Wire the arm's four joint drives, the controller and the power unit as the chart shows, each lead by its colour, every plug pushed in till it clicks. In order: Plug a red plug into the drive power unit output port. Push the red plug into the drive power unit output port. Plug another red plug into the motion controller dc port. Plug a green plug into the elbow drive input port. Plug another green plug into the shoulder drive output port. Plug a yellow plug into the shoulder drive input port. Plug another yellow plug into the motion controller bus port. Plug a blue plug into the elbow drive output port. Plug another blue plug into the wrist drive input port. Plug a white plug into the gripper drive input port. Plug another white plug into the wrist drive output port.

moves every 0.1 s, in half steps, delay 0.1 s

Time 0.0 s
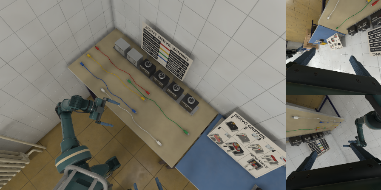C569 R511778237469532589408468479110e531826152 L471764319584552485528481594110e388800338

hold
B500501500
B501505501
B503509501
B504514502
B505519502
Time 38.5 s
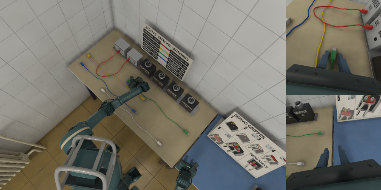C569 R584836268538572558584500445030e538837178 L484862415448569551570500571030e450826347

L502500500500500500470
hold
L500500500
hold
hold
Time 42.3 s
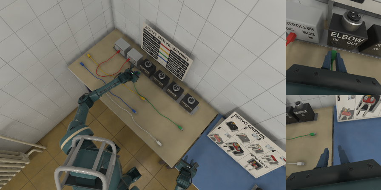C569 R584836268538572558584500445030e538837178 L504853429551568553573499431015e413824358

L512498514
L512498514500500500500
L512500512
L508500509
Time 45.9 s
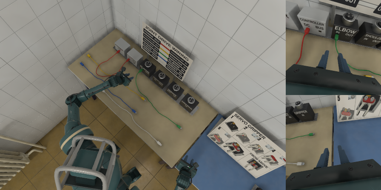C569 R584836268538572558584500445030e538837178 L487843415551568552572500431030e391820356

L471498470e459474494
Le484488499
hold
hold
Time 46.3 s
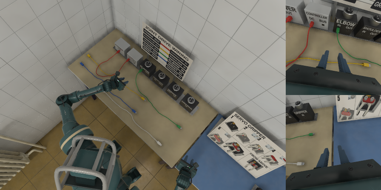C569 R584836268538572558584500445030e538837178 L479843408551568552572499431030e381815354

B500501499
B504504489
B510508471
B517512454
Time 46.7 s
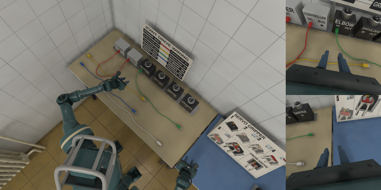C569 R584835266539572558582500443030e537837178 L483842408552568551570499429030e382815356

B520514447
B518514451
B512510465
B505504485
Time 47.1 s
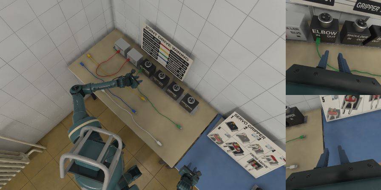C569 R589836255547572551574500432030e529837175 L508843410559569543560499420030e401815372

hold
hold
hold
hold
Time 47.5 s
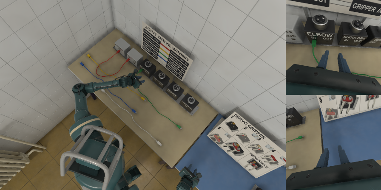C569 R589836254548572551573500431030e528837174 L510843410559569542559499419030e404815374

L503500497500502500500
L522502473500512500500
L545504446500524500500
L564506423500536500500
L573504411500542500500
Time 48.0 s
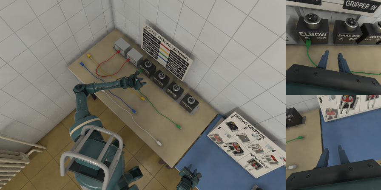C569 R589836254548572551573500431030e528837174 L515843405563569537552499414030e407817374

L577506406500546500500
L579506403500546500500
L579506403500546500500
L576506402498546501500
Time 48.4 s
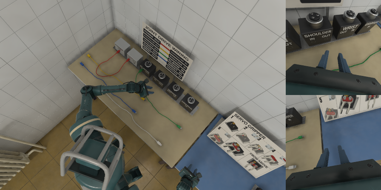C569 R589836254548572551573500431030e528837174 L531844385571569516522500402030e418822374

L576506402498546501500
L574504402499546498500
L574504402499546498500
L572506403500546500500
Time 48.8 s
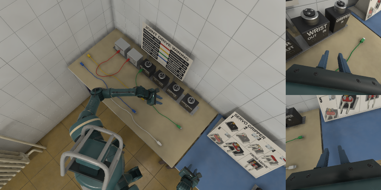C569 R589836254548572551573500431030e528837174 L547845365572569492489500401030e434826371

L574508402500546500500
L570512404500544500500
L565518412500540500500
L555520422500536500500
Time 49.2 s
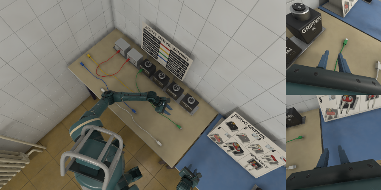C569 R589836254548572551573500431030e528837174 L562847345566569468457500410030e453827366

L543518441500528500500
L529512460499520498500
L514506480499510498500
hold
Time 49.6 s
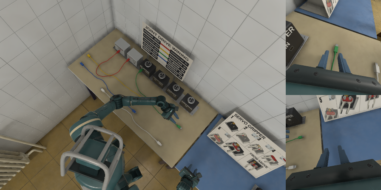C569 R589836254548572551573500431030e528837174 L572850332558568455439500421030e466826359

hold
hold
hold
L504516488501502502500
L509532476
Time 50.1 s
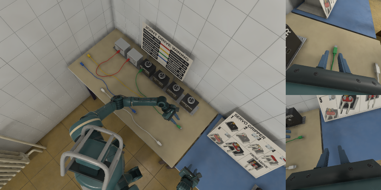C569 R589836254548572551573500431030e528837174 L572851331557568454438500422030e467826358

L515542471
L519540474
L518532479
L514524485
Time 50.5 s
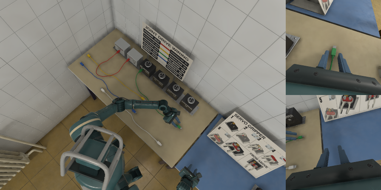C569 R589836254548572551573500431030e528837174 L575858326556569454437500422030e469828354

L508512493
L504504499
hold
L500498500500502500470
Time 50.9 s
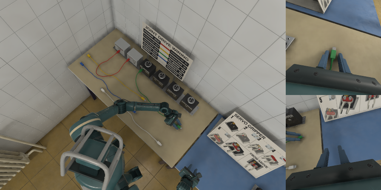C569 R589836254548572551573500431030e528837174 L577861324556569454437500422030e471829351

hold
L500500500500500500500
hold
hold
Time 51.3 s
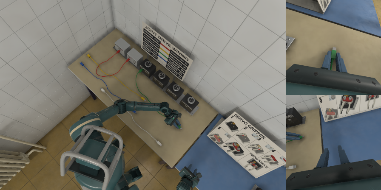C569 R589836254548572551573500431030e528837174 L578861324556569454436500423016e471828351

L500500500
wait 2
L484478514
L466454531500498500500
L455434547500488500500
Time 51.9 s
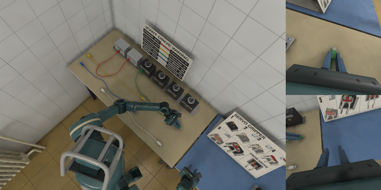C569 R589836254548572551573500431030e528837174 L576860324556569454437500423015e470828352

L453432554500476500500
L455452564500460500500
L453478571500448500500
L453496573499442498500
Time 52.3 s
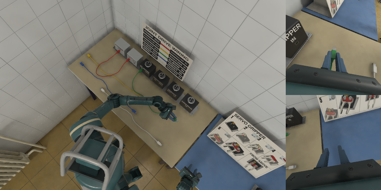C569 R589836254548572551573500431030e528837174 L567847336563569464451500413015e459827362

L453500573500440500500
L454502575500440500500
L452502576500440500500
L448502575500438500500
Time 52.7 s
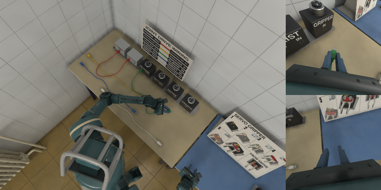C569 R589836254548572551573500431030e528837174 L557847351573569493491500400015e445830366

L448500575502438499500
L448502575502438499500
L448502575500440500500
L446504578500440500500e486506496
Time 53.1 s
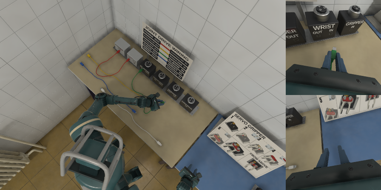C569 R589836254548572551573500431030e528837174 L546847367569568526535500406015e437834365

L450508581501442502500
L469518587501454502500
L492528587501470502500
L505528570
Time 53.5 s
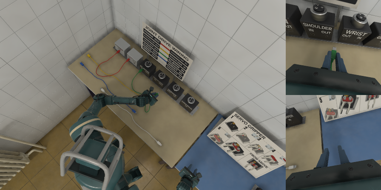C569 R589836254548572551573500431030e528837174 L536849384553569550568500427015e436835364

L511520545
L508508523
hold
L500500500500500500500
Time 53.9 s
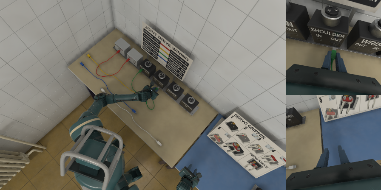C569 R589836254548572551573500431030e528837174 L538853395550569553572500431015e437834364

hold
hold
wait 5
L507502508499500498500
L513502514499500496500
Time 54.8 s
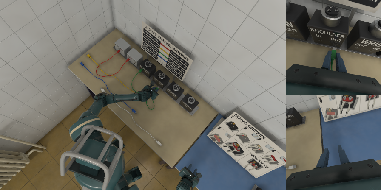C569 R589836254548572551573500431030e528837174 L538853395550569553572500431015e437834364

L516500516
L513500513
L513500513
L513500513
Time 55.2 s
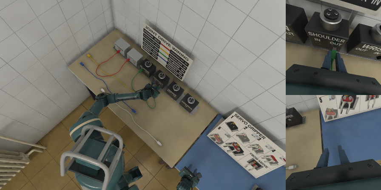C569 R589836254548572551573500431030e528837174 L541854398551568552572499431015e439834364

hold
hold
hold
L506500506
L512500511
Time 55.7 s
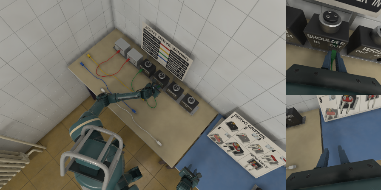C569 R589836254548572551573500431030e528837174 L542853399551568553573499431015e441833364

L515500514
L516502516
L513502513
L510502511501500497500
